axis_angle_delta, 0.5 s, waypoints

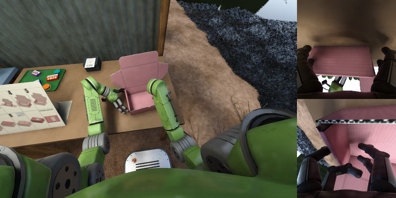R 511 -156 54, 43 -26 -86, -5 95 -31, 47, tips 18 -26 137, 18 37 147, -18 38 146, -18 22 97. L 498 95 32, 0 -62 -79, 100 4 -4, 126, tips 18 91 136, 18 -90 136, -18 -93 134, -18 91 136. Base. Camera 101 -9 674, 52 -7 -85, -14 -99 0

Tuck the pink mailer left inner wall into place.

right position: -0.6 0.1 5.2; rotation: 0.84 -0.43 0.33 2.4; gripper: 4.6; thumb: 0.0 0.2 -0.1; index: 0.0 0.0 0.0; middle: 0.0 0.0 0.0; ring: 0.0 0.0 -0.1
left position: -0.4 0.7 -0.1; rotation: -0.03 0.03 -1.00 3.9; thumb: 0.0 0.0 0.0; index: 0.0 0.0 0.0; middle: 0.0 0.2 0.2; ring: 0.0 0.0 0.0
base: 0.0 0.0 0.0
